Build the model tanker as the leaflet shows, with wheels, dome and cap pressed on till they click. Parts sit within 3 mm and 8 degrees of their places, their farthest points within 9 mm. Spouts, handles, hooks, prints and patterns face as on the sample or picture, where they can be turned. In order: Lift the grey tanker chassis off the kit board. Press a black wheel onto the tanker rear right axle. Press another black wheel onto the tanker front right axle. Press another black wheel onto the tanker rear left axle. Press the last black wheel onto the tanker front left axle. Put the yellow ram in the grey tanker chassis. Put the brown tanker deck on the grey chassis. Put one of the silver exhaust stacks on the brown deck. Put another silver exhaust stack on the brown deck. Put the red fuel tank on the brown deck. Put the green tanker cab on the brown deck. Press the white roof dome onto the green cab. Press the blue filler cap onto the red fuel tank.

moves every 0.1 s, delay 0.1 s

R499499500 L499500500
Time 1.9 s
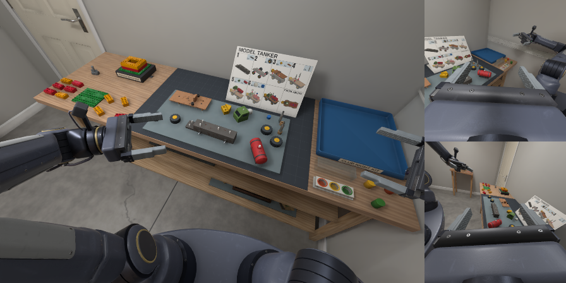C552 R590587308419507558553468578110e617594200 L467587326597507523523495403110e424533254

B502503497
B509511490
B518523480
R497500502 B527534470
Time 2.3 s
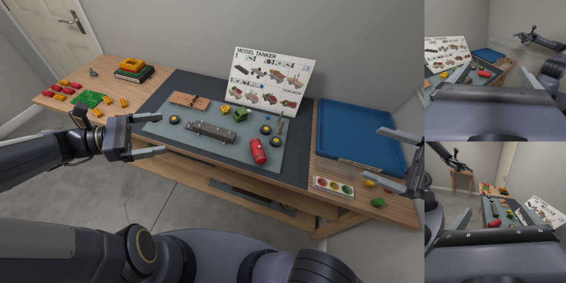C552 R589587309419506558553467578110e618594201 L466587326597507523524495403110e424533253

B534542462
L499500501 B540548457
B541550455
B540548456
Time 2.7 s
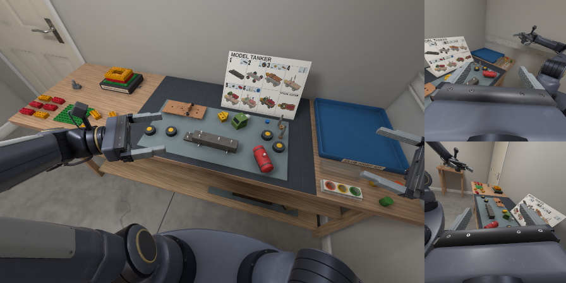C552 R590587308419507558553468578110e620594200 L467587326597507523524495403110e426533251

B536544459
B531538465
B523529474
B515518484
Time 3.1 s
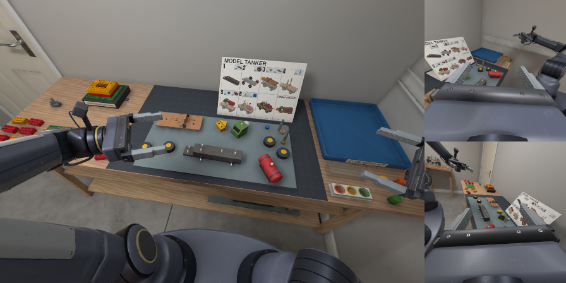C552 R590587308419507558553468578110e620594199 L467587325597507523523494403110e426533251

hold
hold
hold
hold
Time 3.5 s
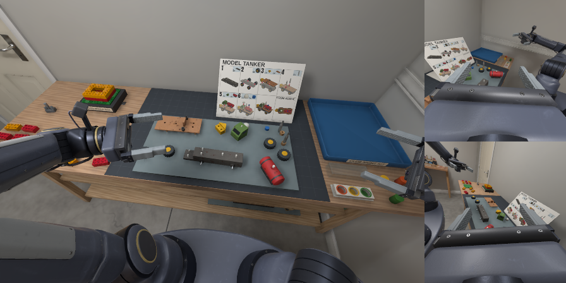C552 R590587308419507558553468578110e617594200 L467587325597507523523495403110e424533254

hold
hold
hold
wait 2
R500496500501501499500
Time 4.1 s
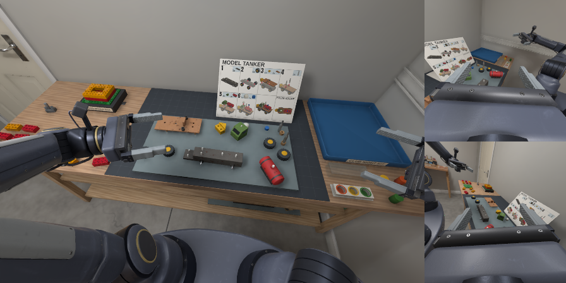C552 R590587308419507558553468578110e617594200 L467587326597507523523495403110e424533254

R500492499502502498500
R500488499503503497500e493490494
R500483499504505496500e490485493
R499479499505506495500e487480492
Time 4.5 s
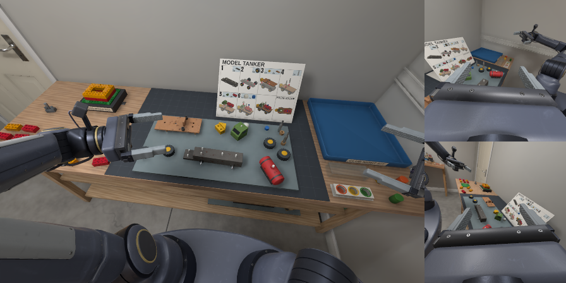C552 R590584308421508561554464576110e616592199 L467587326597507523524495403110e424533254

R498475500506506494500e485478491
R497472501507507493500e483476491
R495470502508508492500e480475491
R491469504508508491500e477470493
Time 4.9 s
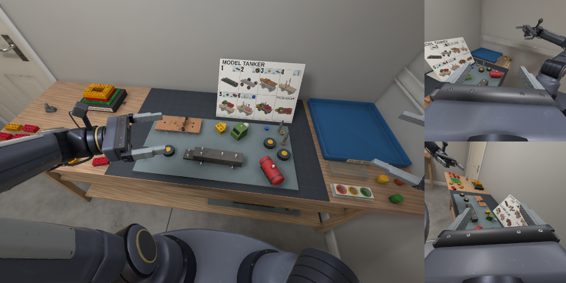C552 R590573308428509569557452567110e610584195 L467587326597507523523495403110e424533254

R487467507507508489500e473466495
R484468511507508489500e471464499
R481470515507508488500e469463502
R478474520506507488500e468462507
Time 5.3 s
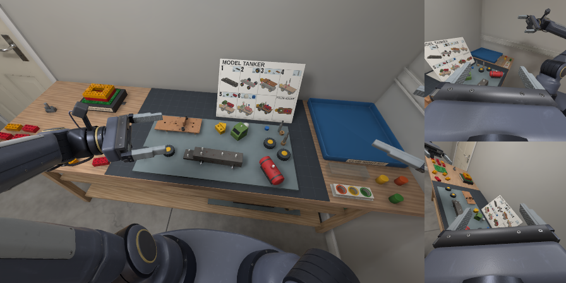C552 R585560312438512577556437554110e599570193 L467587326597507523524495403110e424533254

R475480525505506488500e469462512
R474487530504505489500e469463518
R473493536502505489500e469463524
R473502541500505490500e472465530
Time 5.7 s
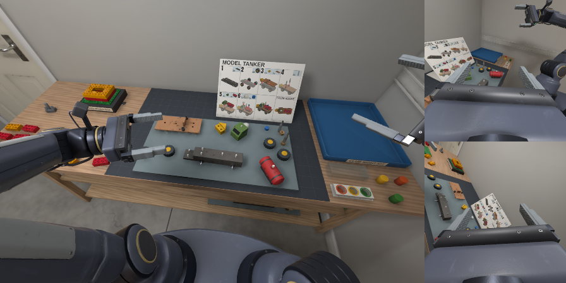C552 R575553323447517583548425546110e586554198 L467587326597507523524495403110e424533254

R474511544499504492500e476468535
R477521546498504494500e480471540
R482529548497504496500e485476545
R486537548495505497500e491480549
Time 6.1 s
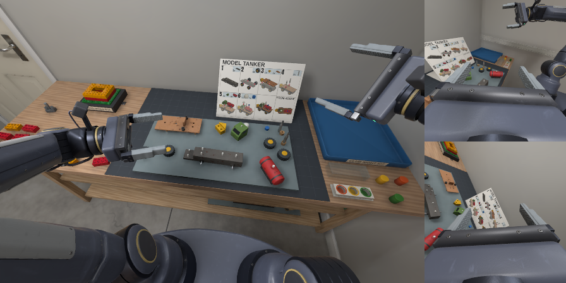C552 R565559342455525586542421545110e576541213 L467587326597507523524495403110e425533254

R490545547494506499500e498486551
R493550544493508501500e505491551
R497551539492509503500
R501552534491511505500
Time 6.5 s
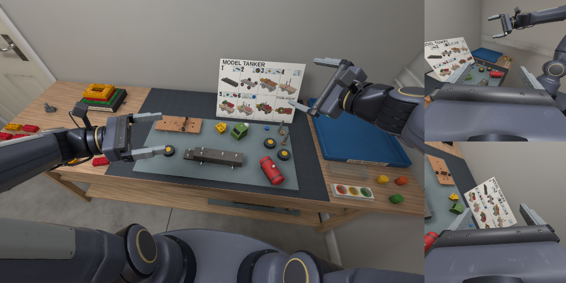C552 R561578361463534587546426549110e575534234 L467587325597507523524495403110e425533253

R503555528490511506500e522509543
R505555521490512506500e528514538
R508554514489513507500e533519533
R507550508488512508500e534521528
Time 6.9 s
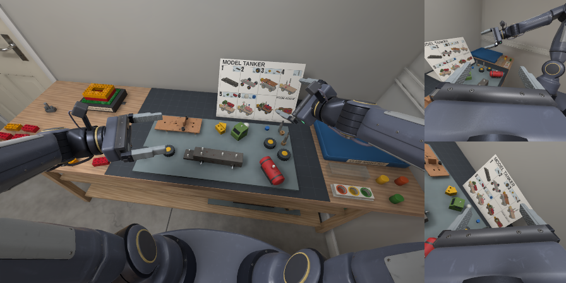C552 R563601372474543586560437550110e584537251 L467587325597507523524495403110e425533253

R507545502488511509500e535524522
R508541497488511510500e536527516
R508536493488510510500e535529510
R508532489488509510500e534531505
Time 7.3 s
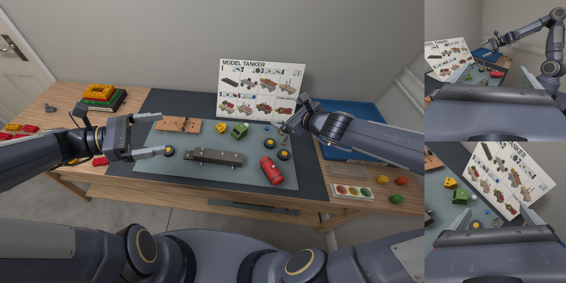C552 R566619373481554582575455548110e598547260 L467588325597507523523495403110e424533253

R507525487489508510500e532531500
R507519485490508509500e530531495
R507515484491507509500e528531492
R508511484491506509500e526530490
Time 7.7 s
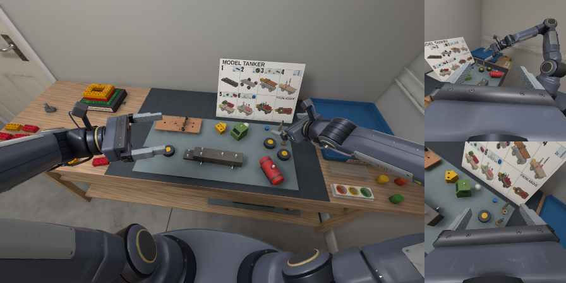C552 R569629368482564575586473544110e612559260 L467587325597507523523495403110e424533253

R508507484492505509500e522528488
R507504484494504508500e519526487
R506502484495503507500e516524486
R506500486495503506500e513521487
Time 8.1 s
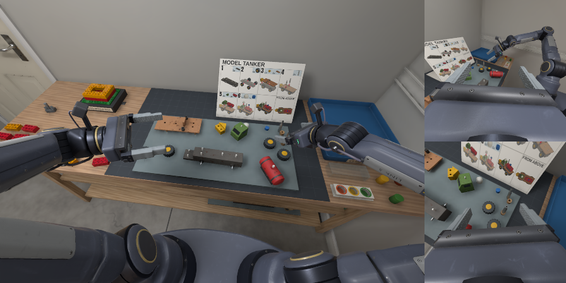C552 R572632361478569569591489540110e621571255 L467587325597507523523495403110e424533253

R505499488496502505500e510518489
R505498489497502505500e508515489
R504498490498502504500e506512491
R503499493499501502500e505509493
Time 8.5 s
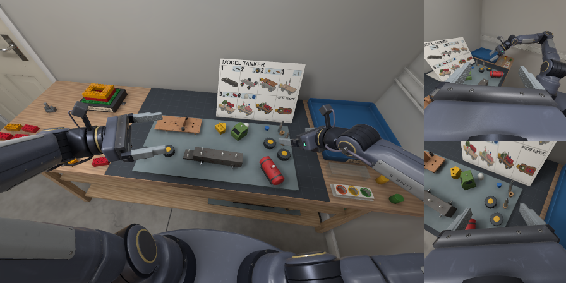C552 R574632357475570566593497538110e626579250 L467587325597507523523495403110e424533253

R501499496499500501500e503506496
hold
R500499498
hold
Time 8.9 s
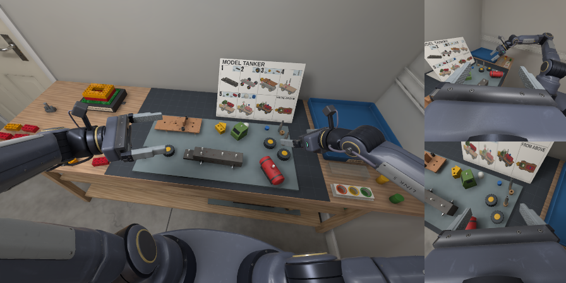C552 R575632355474571566593500537110e627581248 L467587325597507523524495403110e424533253

hold
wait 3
R499498499
hold
hold
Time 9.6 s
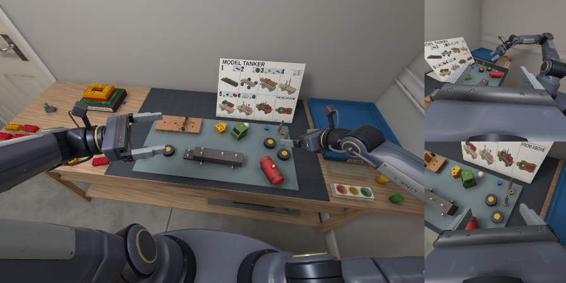C552 R575631355474571566593500537110e627581248 L467587325597507523523495403110e424533253

hold
R499507498500500500467 L504507503500502503461
R500516498 L510517508500504507500
R500530498 L518532515500506512500
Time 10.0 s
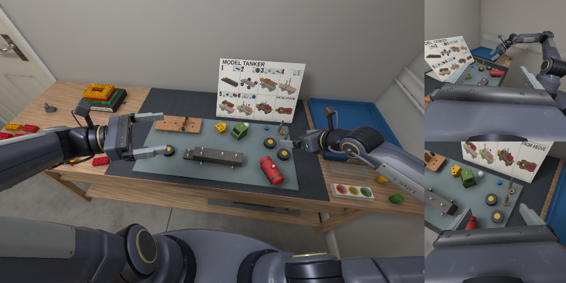C552 R575633355474571565593500537110e627581248 L468589327597510521522495403109e424533254

R500540498501501501500 L525544521501509517500
R499544498e507519507 L530553525501511521500
R499538499 L530555527501511522500
R499525500 L530555527501511522500
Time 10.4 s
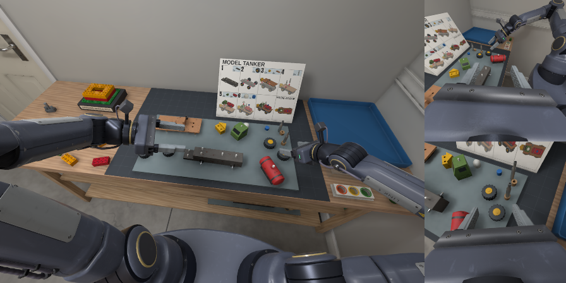C552 R575649354474570566593500536077e629587250 L479608335594533509509500400071e419536269

R499514501 L530556528501511523500
R500505500 L529556528501511523500
L528554527501511522500
L525550523501509520500
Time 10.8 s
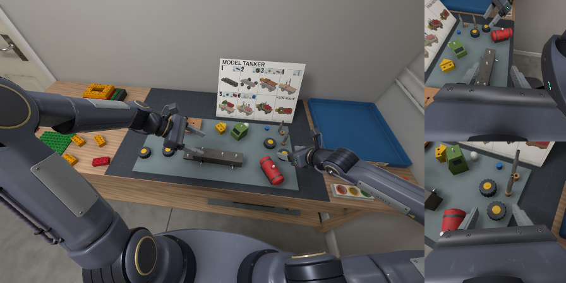C552 R575655355474570566593500536077e630591252 L491631347580560495492502400071e420542293

R499499499 L521544519501507517500
L514530511500504510500
L507517505500502505500
L502507501
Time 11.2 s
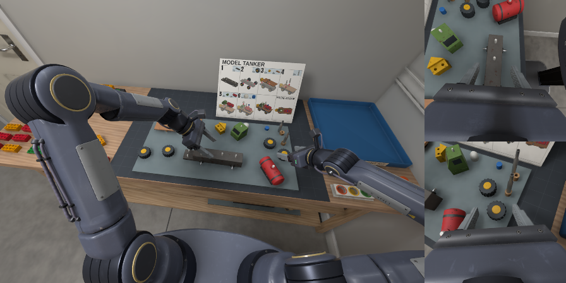C552 R575655355474570566593500536077e630591252 L499647353566575488482500402071e431549310

hold
hold
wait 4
L498499499
hold
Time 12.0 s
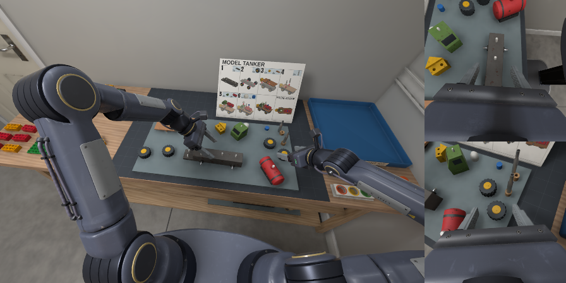C552 R575655355474570566593500536077e630591252 L500648354565575488482500402071e432550311

L499499499
hold
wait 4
L500503498
L502507498
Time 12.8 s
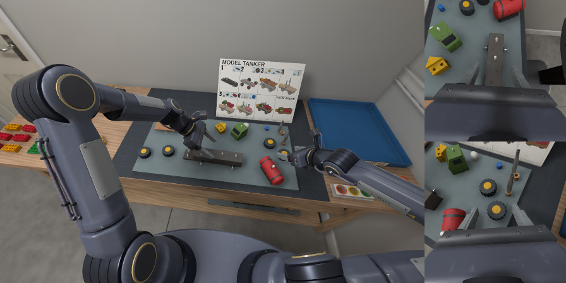C552 R575655355474570566593500536077e630591252 L500648354565575488482500402071e432550311

L505513498
L506517499
L507519498
L506518498
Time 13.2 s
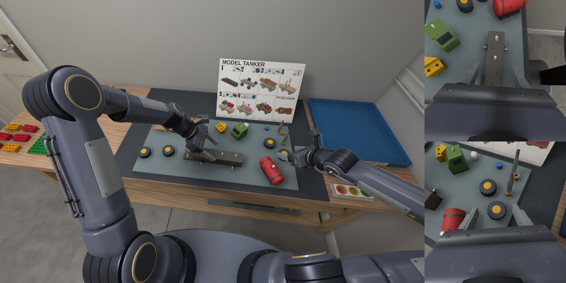C552 R575655355474570566593500536077e630591252 L502653353565575488482500402071e433552314

L506517498
L505516498
L504512499
L502507498
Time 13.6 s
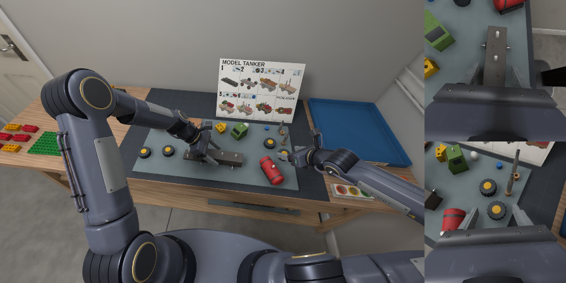C552 R575655355474570566593500536077e630591252 L504660353565575488482500402071e435556319

hold
hold
hold
L499500499500501500460
L499500499500501500460
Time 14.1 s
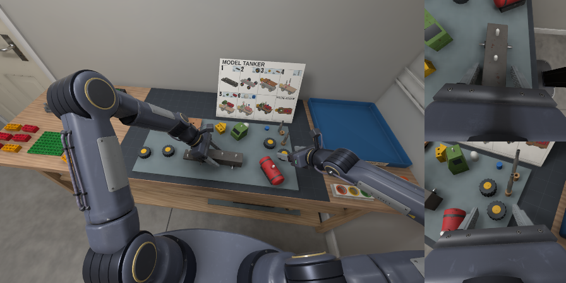C552 R575655355474570566593500536077e630591252 L505662352565575488482500402071e435557320

L500500500500500500460
L500499500
hold
L499499499501500500460
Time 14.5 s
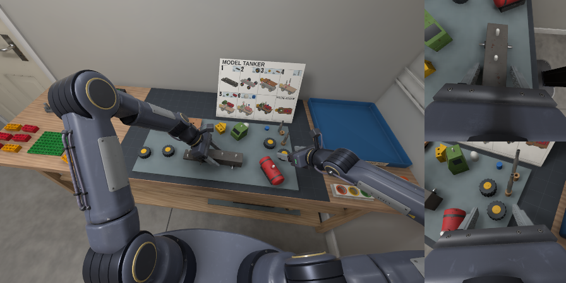C552 R575655355474570566593500536077e630591252 L505662352565575488482500402061e435558320

L499500498500500500460
L499500498500500500490
L499500498500500500490
L499500498500500500490
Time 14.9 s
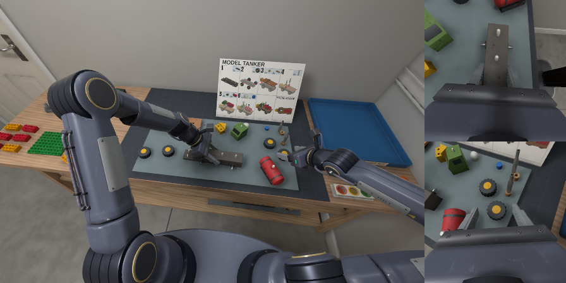C552 R575655355474570566593500536077e630591252 L505662353565575488482500402046e435558320

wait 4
L499495498
L499490499501500500500
L501481502504500500500
L502476505509500499500
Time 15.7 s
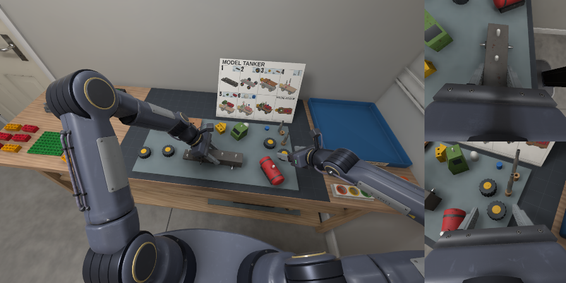C552 R575655354474570566593500536077e630591252 L505661352564576488482500402046e435557319

L506473512517499498500
L509475518525497498500
L511477522531497497500
L511479522533497497500
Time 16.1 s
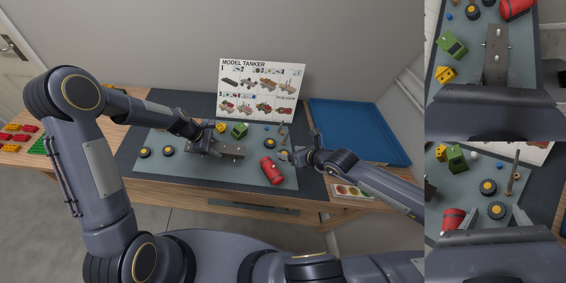C552 R575655355474570566593500536077e630591252 L508651357566575506484522404046e432551313

L511480522533497497500
L511479522534497498500
L510477522534497498500e456555524
L511474523535497497500e469558526
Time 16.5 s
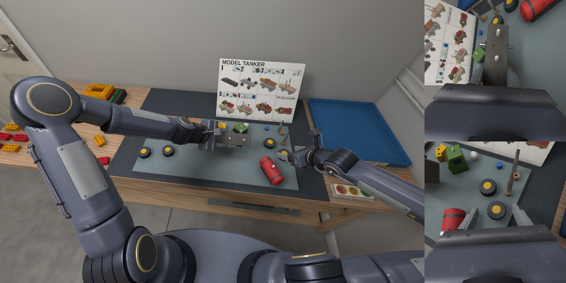C552 R575655355474570566593500536077e630591252 L513644366567561541489563424046e417560316

L512473522535497496500e482557526
L512473521535497496500e492556525
L512474519535497496500e500552523
L510476517532497497500
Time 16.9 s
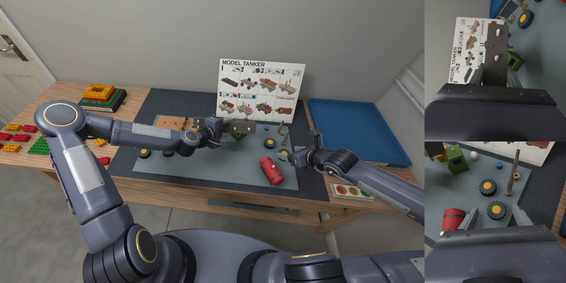C552 R575655355474570566593500536077e630591252 L518634375567531567495592462046e408583326

L508481512525497497500
L506486508518498498500
L503492503509499499500
L500496500504500500500
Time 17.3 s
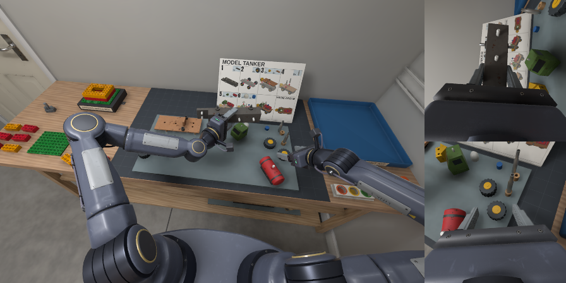C552 R575655354474570566593500536077e630591252 L522627381565502576500600497046e411597332

L499498499
hold
R499500500
R499503501 L499498499500500500500
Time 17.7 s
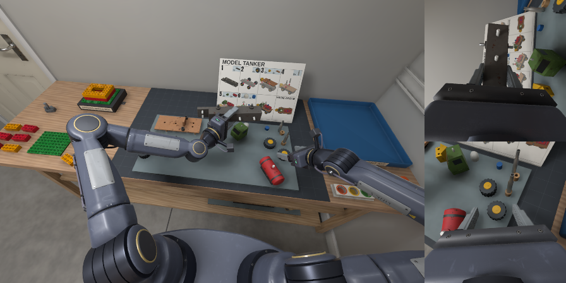C552 R575655354474570566593500536077e630591252 L522626382565500576500600500046e411598332

R499507503
R498513505499499499500
R498517506
R498515505
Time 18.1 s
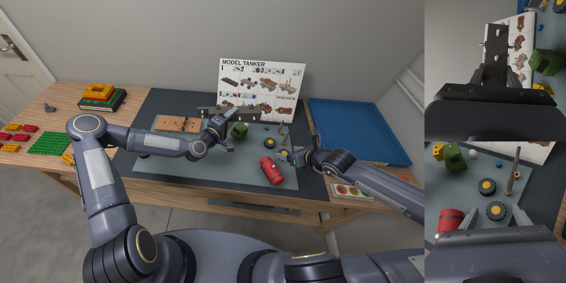C552 R575658356474571566593500537077e630593254 L522626382565500576500600500046e411597332

R498510503
R498505501
hold
hold
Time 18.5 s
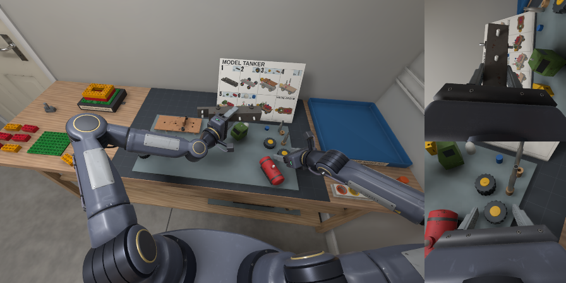C552 R574663358474571565593500537077e630597257 L522626382565500576500600500046e411597332

R500498499500500500460
R500498499500500500460
R500499499501500500460
R499499499501500500460e501505500
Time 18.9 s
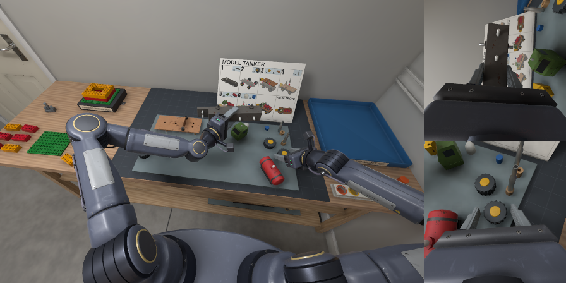C552 R574663358474571565593500537062e630596257 L522626382565500576500600500046e411597332

R499499499500500500460e500505502
R499499499500500500490
R499500499500500500490
R499499499500500500490
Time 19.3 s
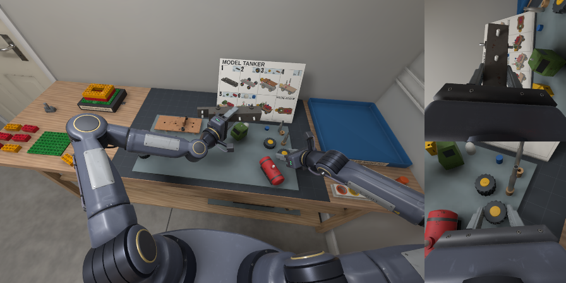C552 R574663358474571566593500537051e631598257 L522626382565500576500600500046e411598332

hold
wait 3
R500495499
R499489500
R495477502500498500500
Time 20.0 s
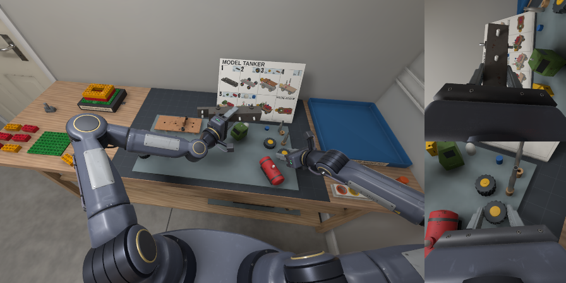C552 R574662358474571566593500537051e631597257 L522626382565500576500600500046e411597332

R490465505500496500500e494479504
R485453509500494500500e493480507
R480448511500492500500e493485511
R477445513500491500500e493489515
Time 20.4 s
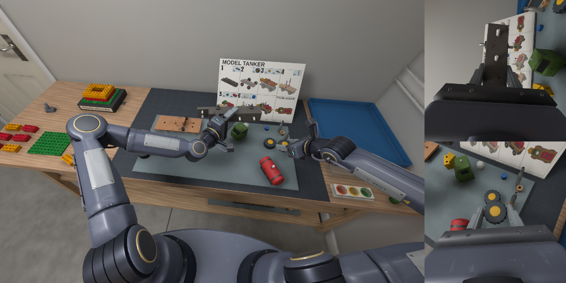C552 R570647361470571564591500542051e629590258 L522626382565500576500600500046e411598332

R476442514501490500500e493491518
R476442514500490500500e492492522
R476443514500490500500e490493526
R473449516500490500500
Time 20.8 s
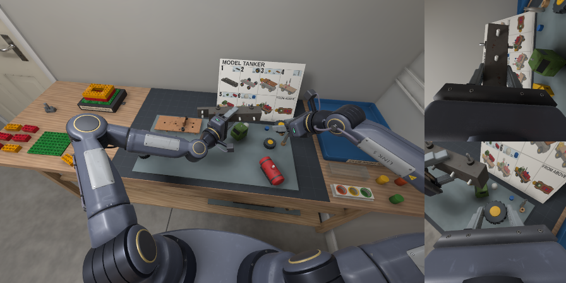C552 R561624367461571559584500555051e626585265 L522626382565500576500600500046e411598332

R470458519501491500500
R462471524500491500500
R456484528500491500500
R458497528500492500500
